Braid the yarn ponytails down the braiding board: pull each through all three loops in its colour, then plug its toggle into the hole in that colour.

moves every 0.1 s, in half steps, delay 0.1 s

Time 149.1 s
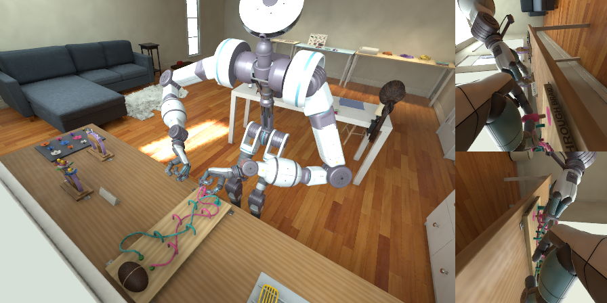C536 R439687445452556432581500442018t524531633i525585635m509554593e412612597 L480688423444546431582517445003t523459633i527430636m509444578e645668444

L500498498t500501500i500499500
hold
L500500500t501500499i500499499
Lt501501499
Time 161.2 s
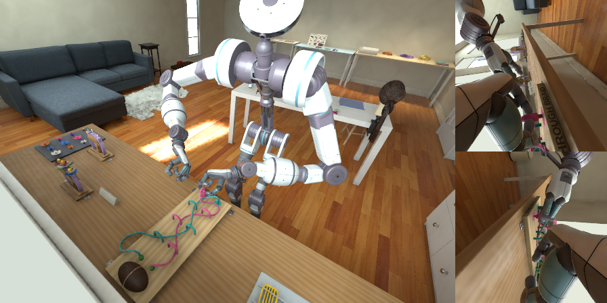C536 R439687445452556432581500442018t524531633i525585635m509554593e412612597 L480691423446542427583512445001t522458633i527429635m509444579e644671452

L502502500496500506500
L502500500494500506500
L502502502494500506500
L502502500500500504500
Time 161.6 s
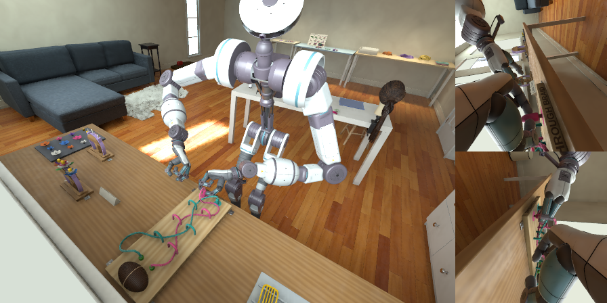C536 R439687445452556432582500442018t524531633i525585635m509554593e412612597 L480691423444539427582514445001t523458633i527429635m509444579e645671455

L500502498506500502500
L498502496508500495500
L498502498503502492500
L498502500497502492500
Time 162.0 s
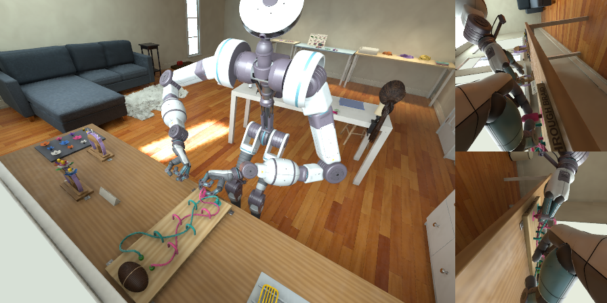C536 R439687445452556432582500442018t524531633i525585635m509554593e412612597 L480691423444540428582515445001t523458633i527429635m509444579e645671455

L498504502492500497500
L500504500496500502500
L502502500500500504500
hold
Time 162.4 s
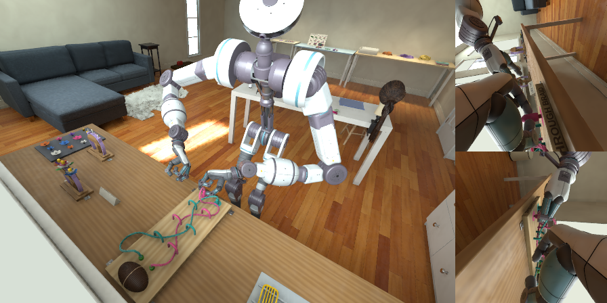C536 R439687445452556432582500442018t524531633i525585635m509554593e412612597 L480691423445540427582512444001t523458633i527429635m509444579e644671453

L500502500500500502500
Lt506475485
hold
Lt504481490i503517490
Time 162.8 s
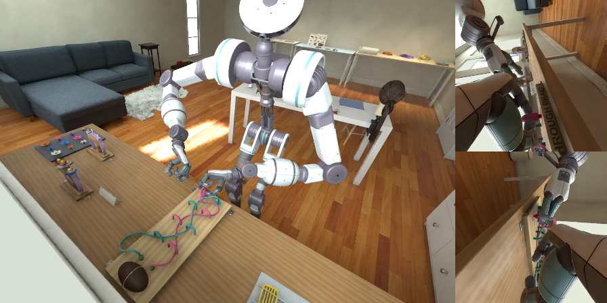C536 R439687445452556432582500442018t524531633i525585635m509554593e412612597 L480691423444539427582514444001t523458633i527429635m509444579e645671454

L500500500t501493497i501506497
L500498500t499500500i499500500
Lt499501500i498500500
Lt500501500i499500500
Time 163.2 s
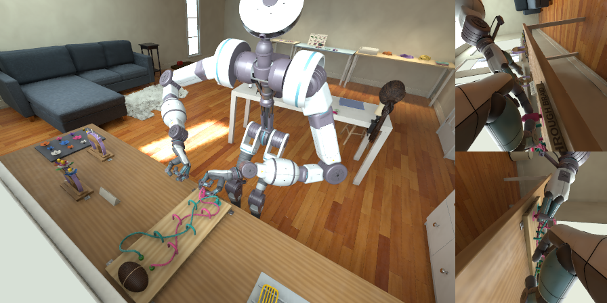C536 R439687445452556432581500442018t524531633i525585635m509554593e412612597 L480691423444539427582513444003t523459634i528428636m509444579e645671454

Lt500501499i500500499
Lt500503499i499497499
Lt501506500i499492499m500501504
Lt501505500i499491499m500500507
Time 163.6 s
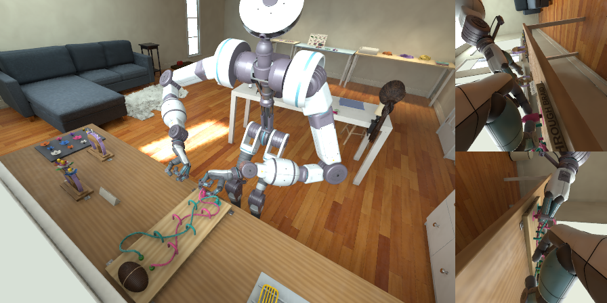C536 R439687445452556432582500442018t524531633i525585635m509554593e412612597 L480691423444539427582513444006t523461633i527427636m509444579e645671454

Lt501502500i499495500m500500507
L500498500t501498500i500499500m500500508
L498492498m500501506
L498486496i500501500m500501506
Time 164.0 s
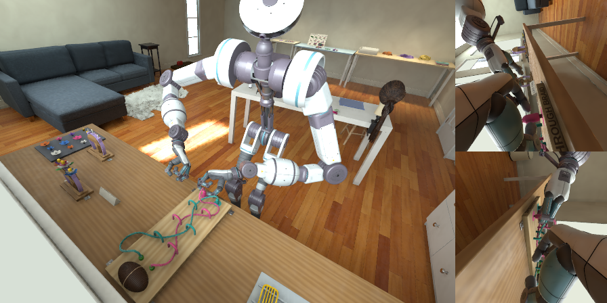C536 R439687445452556432582500442018t524531633i525585635m509554593e412612597 L480691423444539427582514444013t524465633i526419635m509445587e645671454

L498484496t500496500i500504501
L496484496
L496488498i501505500
Lt500498500i501506500
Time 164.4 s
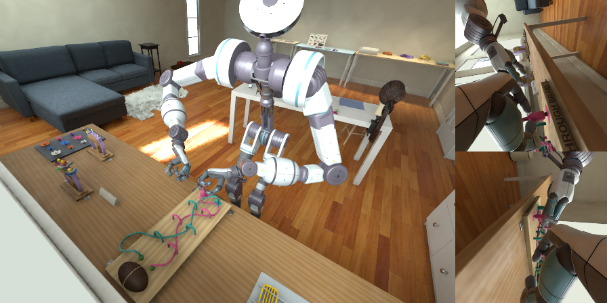C536 R439687445452556432581500442018t524531633i525585635m509554593e412612597 L480687423444539427582513444007t524462634i526422636m509446593e644671451

Lt500498500i501506500
Lt500497500i501505500
Lt500496500i501506500
Lt500500499i500506500
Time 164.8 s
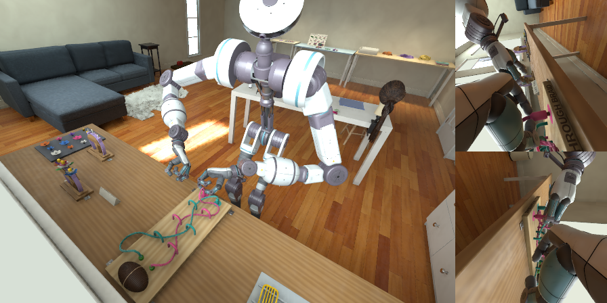C536 R439687445452556432581500442018t524531633i525585635m509554593e412612597 L479687423444539427582514444002t524459634i527429636m509446593e644671451

Lt500496498i500505498m500500499
Lt502488494i502511493m500500497
Lt503481491i504516489m500501496
Lt503480490i504517489m500500496
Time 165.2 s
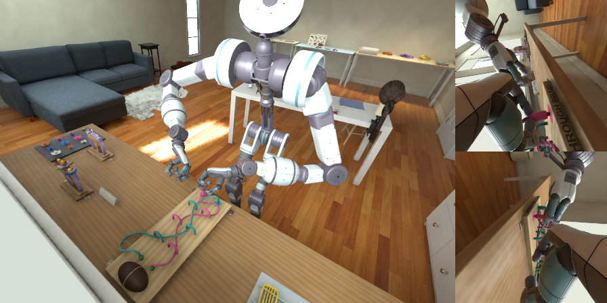C536 R439687445452556432581500442018t524531633i525585635m509554593e412612597 L479687423444539427582514444000t524458633i527432636m509446592e644671451

L500506500t503480490i504517489m500500496
L500512500t503479489i504518488m500500496
L502516498t504477488i505521487m500500496
L502520498t505476486i505522485m500500496
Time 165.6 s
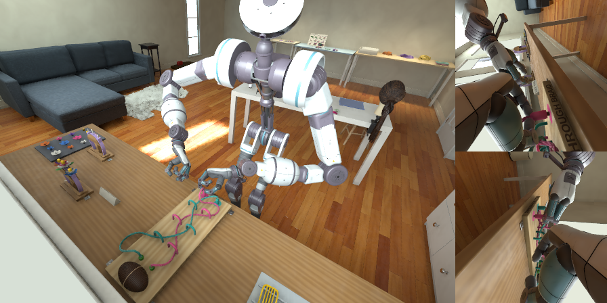C536 R439687445452556432581500442018t524531633i525585635m509554593e412612597 L479687422444539427582514444000t523457633i527433635m509446587e644671451

L502524498m500500496
L502526496m500500496
L502526496
L500518496m500499498
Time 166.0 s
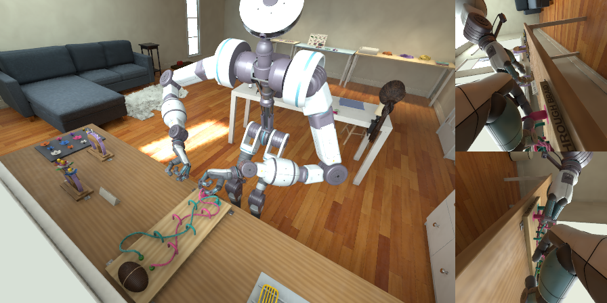C536 R439687445452556432581500442018t524531633i525585635m509554593e413612597 L479689422444539427582514444000t523456633i528432635m509446582e644671452

L500510498
L500504500m500498498
L500504500
L500504500
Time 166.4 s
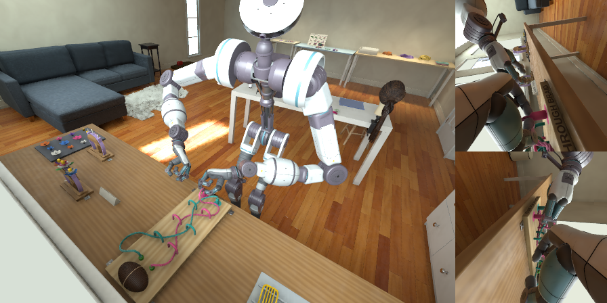C536 R439687445452556432581500442018t524531633i525585635m509554593e413612597 L479689422444540427582514444000t523456633i528433635m509445579e644671452

hold
hold
L500500500t505478488i505521487
L500496500t504481490i504518489m500500499
